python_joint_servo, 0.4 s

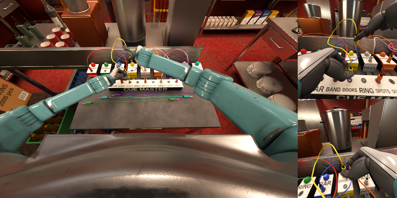R joints 62 1 -75 67 10 -51 119, 613 108 189, 31 65 -69, 91 -41 3, 3, tips 16 34 124, 16 58 125, 7 44 65. L joints 36 44 -62 101 8 -37 108, 524 140 106, 28 -63 -72, -93 -35 -5, 2, tips 15 -35 124, 16 -59 125, 7 -45 65. Torso joints 453. Base. Head 0 62. Camera 93 0 611, 47 0 -88, 0 -100 0
right.servo_j([1.080, 0.021, -1.309, 1.164, 0.169, -0.895, 2.074])
right.gripper.move(0.003)
right.move_thumb(0.016, 0.034, 0.124)
right.move_index(0.016, 0.058, 0.125)
right.move_middle(0.007, 0.044, 0.065)
left.servo_j([0.624, 0.765, -1.077, 1.763, 0.138, -0.652, 1.890])
left.gripper.move(0.002)
left.move_thumb(0.015, -0.035, 0.124)
left.move_index(0.016, -0.059, 0.125)
left.move_middle(0.007, -0.045, 0.065)
torso.move(0.453)
base.move(0.000, 0.000, 0.000)
head.move(-0.001, 1.084)

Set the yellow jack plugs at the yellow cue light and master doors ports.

right.servo_j([1.036, -0.039, -1.365, 1.002, 0.047, -0.755, 2.194])
right.gripper.move(0.000)
right.move_thumb(0.016, 0.039, 0.123)
right.move_index(0.017, 0.053, 0.124)
left.servo_j([0.602, 0.745, -1.073, 1.722, 0.111, -0.620, 1.894])
left.gripper.move(0.000)
left.move_thumb(0.016, -0.042, 0.123)
left.move_index(0.017, -0.049, 0.123)
left.move_middle(0.007, -0.044, 0.066)
head.move(-0.001, 1.081)
